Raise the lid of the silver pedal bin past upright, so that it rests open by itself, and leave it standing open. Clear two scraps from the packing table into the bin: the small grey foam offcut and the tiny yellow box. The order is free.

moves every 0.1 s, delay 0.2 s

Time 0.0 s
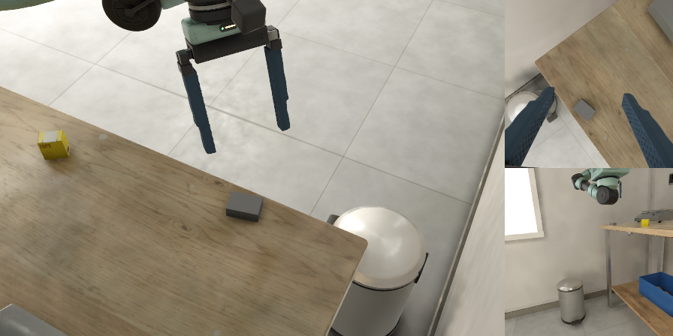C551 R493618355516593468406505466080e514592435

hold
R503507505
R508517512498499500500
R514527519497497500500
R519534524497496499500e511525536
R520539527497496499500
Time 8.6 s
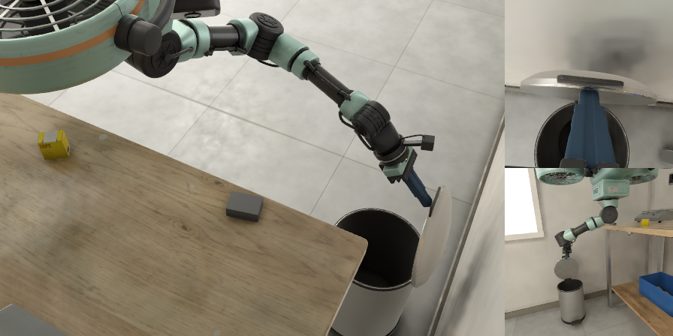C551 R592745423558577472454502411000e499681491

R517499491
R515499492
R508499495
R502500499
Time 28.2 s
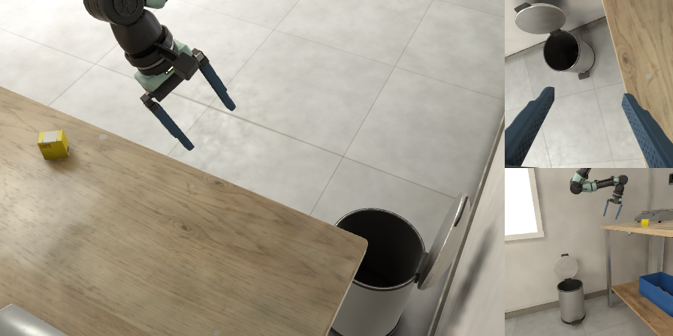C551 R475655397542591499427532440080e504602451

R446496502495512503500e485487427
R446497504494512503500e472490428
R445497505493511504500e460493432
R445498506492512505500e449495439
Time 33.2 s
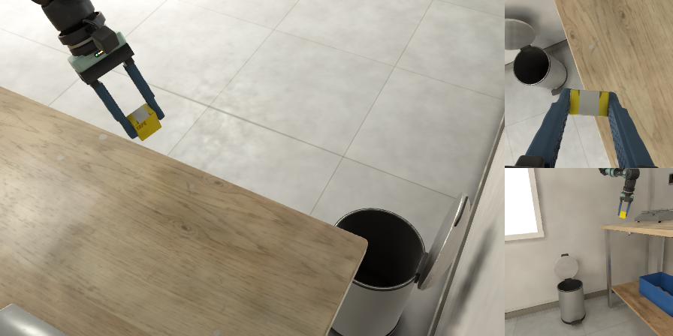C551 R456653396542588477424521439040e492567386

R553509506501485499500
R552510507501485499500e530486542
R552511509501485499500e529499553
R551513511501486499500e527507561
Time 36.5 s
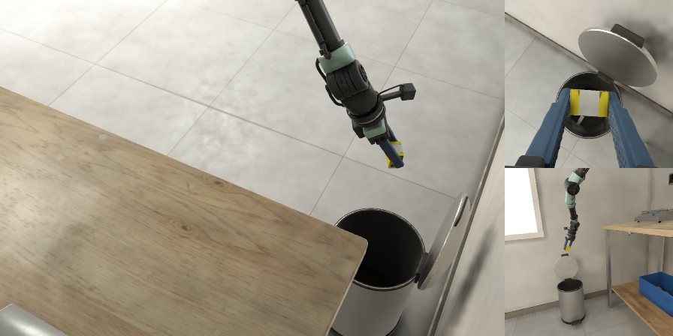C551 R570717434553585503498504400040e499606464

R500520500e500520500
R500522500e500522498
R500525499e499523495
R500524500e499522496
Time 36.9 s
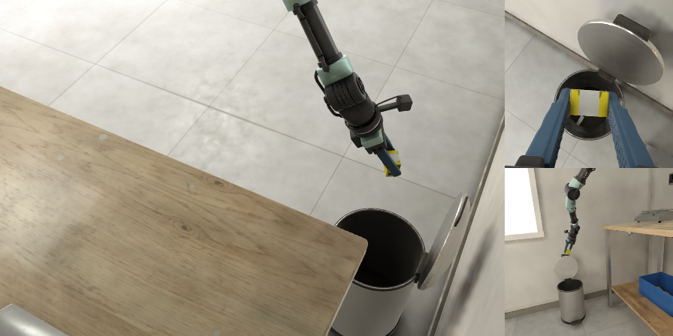C551 R570725434553585503498504400040e499613464

R500521500e500521498
R500519500e500520500
R500519500e500520500
R501518500e500519501
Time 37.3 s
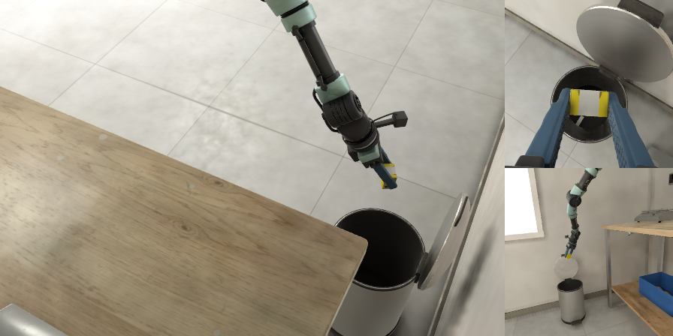C551 R570735434553585503498504400040e499623462

R501519500e500519501
R500520501e500520500
R500520500e500519500
R500519500e501519501
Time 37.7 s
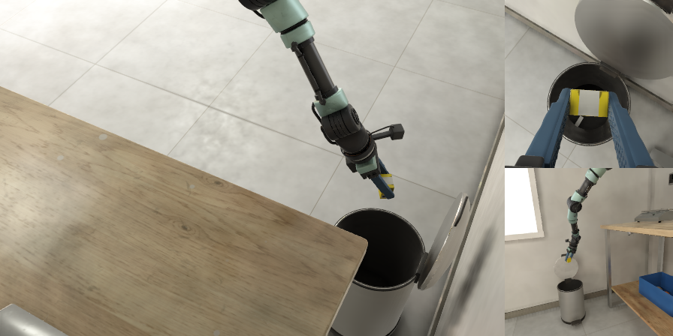C551 R570744434553585503498504400040e499632462

R500519500e500520501
R500519500e500520500
R500519500e500519500
R500519500e500519500
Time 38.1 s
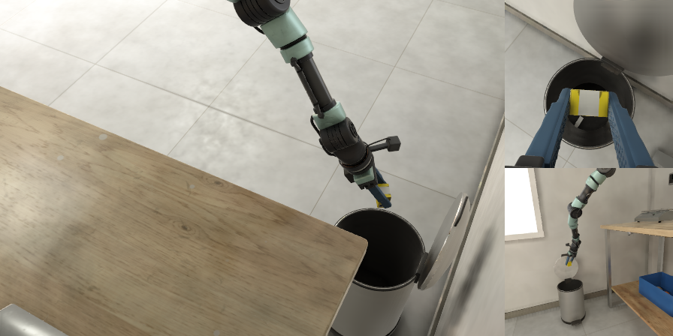C551 R570753434553585503498504400040e499641462

R500519500e500519500
R500519500e500519500
R500519500e500519500
R500519500e500519501
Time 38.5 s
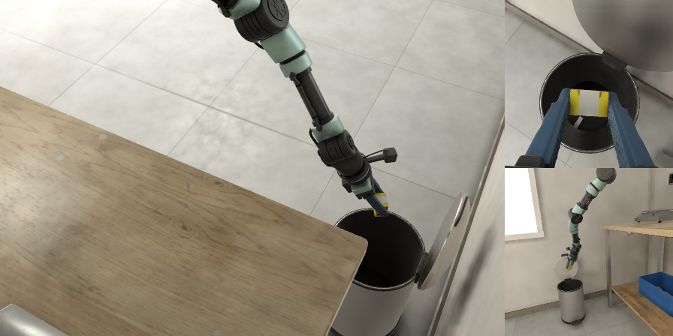C551 R570762434553585503498504400040e499650462

R500519500e500519501
R500518500e500519501
R500518500e500518501
R500520500e500520499
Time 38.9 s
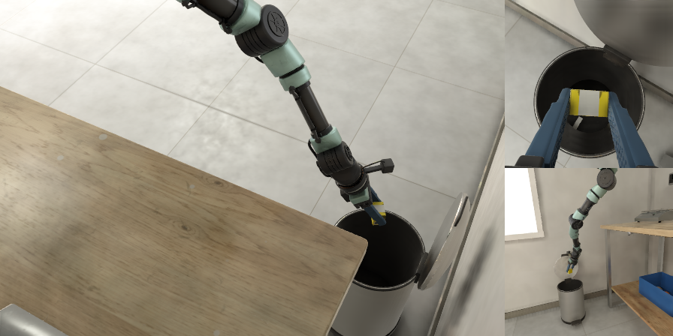C551 R570770434553585503498504400040e499658462

R500520500e500520500
R500520500e500520500
R500519500e501519501
R500521500e500520499
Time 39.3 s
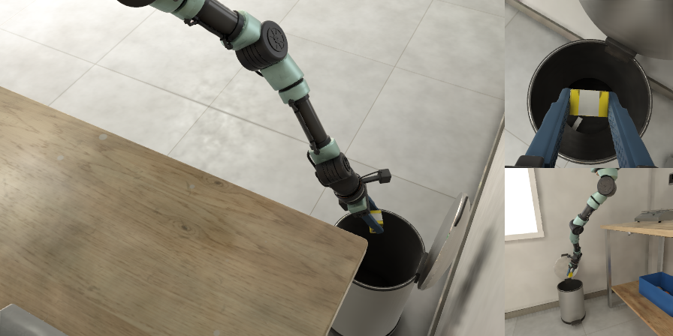C551 R570779434553585503498504400040e499667462

R500519500e500520500
R500518500e500519501
R500518501e500519501
R500520500e500519499
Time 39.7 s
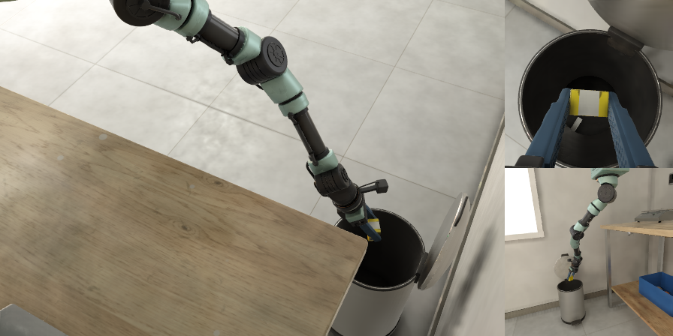C551 R570788434552585503498504400040e499676462

R500520499e500520499
R500519500e500519501
R500519500e500519501
R500519500e500519501
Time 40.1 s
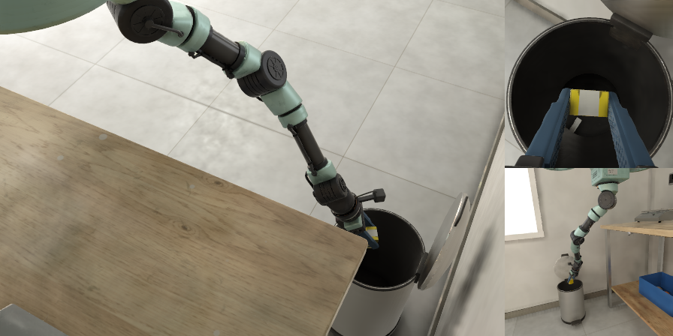C551 R570797434553585503498504400040e499685462

R500519500e500519501
R500518500e501518502
R500515500e501517505
R500512500e501514505
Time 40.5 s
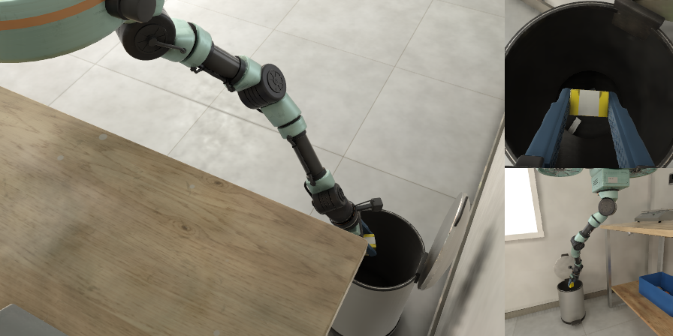C551 R570805434553585503498504400040e499693463

R500508500e500509502
R500505500e500505500
hold
hold
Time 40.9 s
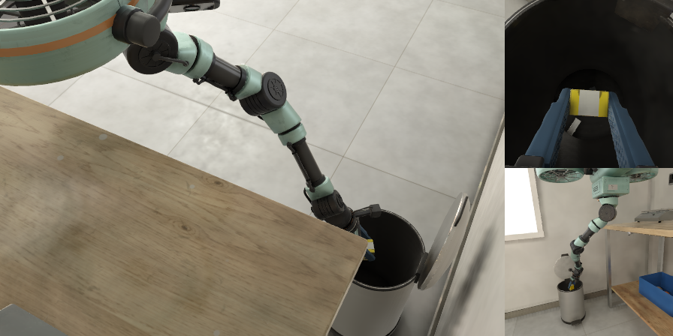C551 R570811434553585503498504400040e500699464

R499500500500500500540
R499499500
R499496500
R497489500
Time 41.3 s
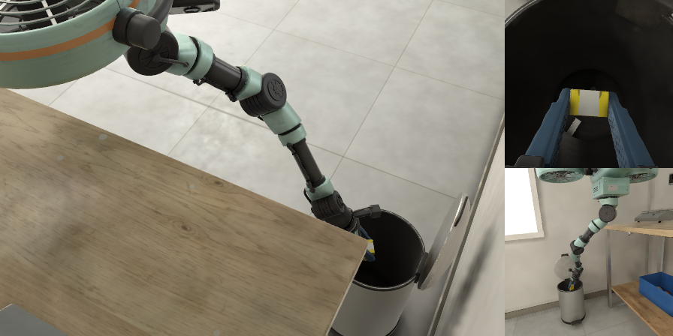C551 R570811434553585503498504400042e500700465

R494482501
R492473500499501499500
R489464500498501499500
R488459500
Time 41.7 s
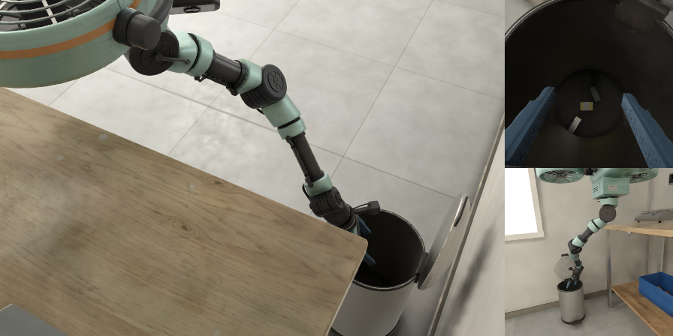C551 R569806434553585503498504400080e500697470

R488458500499501500500
R488459500498501499500
R488462500498501499500
R491470500
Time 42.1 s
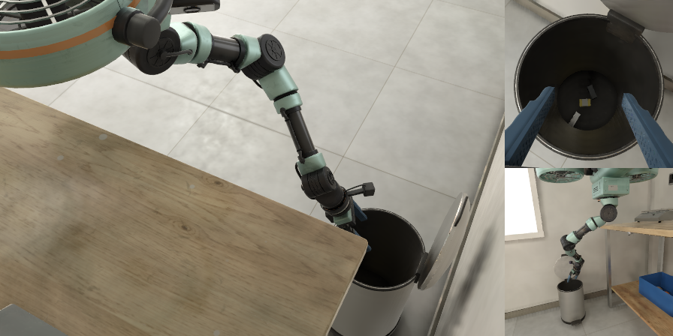C551 R564788434554584500497502400080e499687484

R494479500
R497489500
hold
R500500499
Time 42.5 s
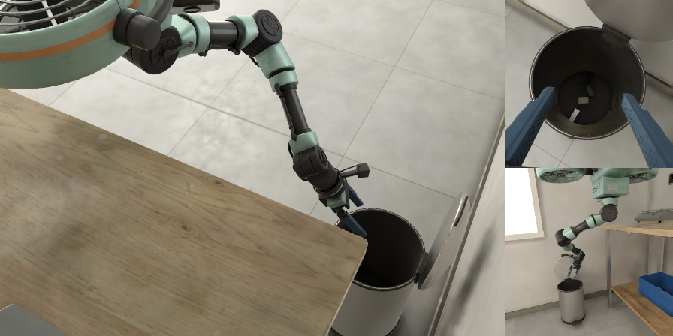C551 R559775434555584498496500400080e498679492

hold
hold
hold
hold
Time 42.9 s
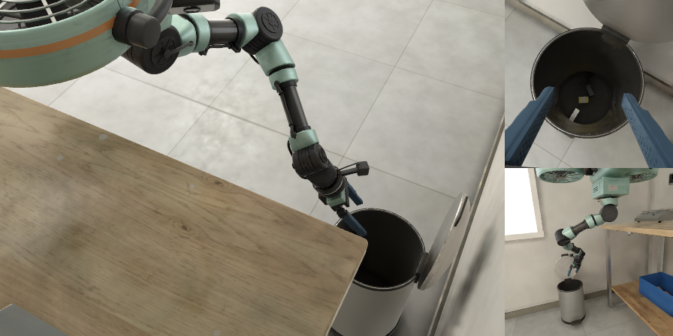C551 R559774434555584498496501400080e498679492

hold
hold
hold
hold
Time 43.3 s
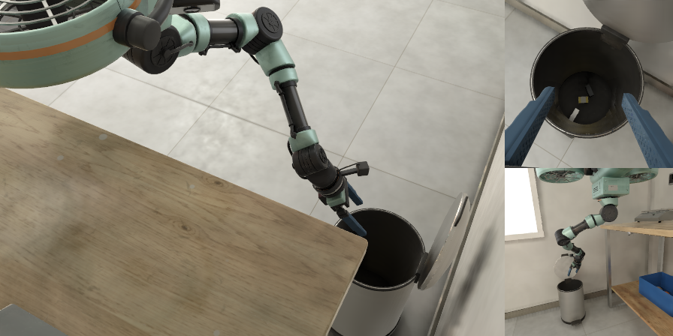C551 R559774434555584498496500400080e498679492

done
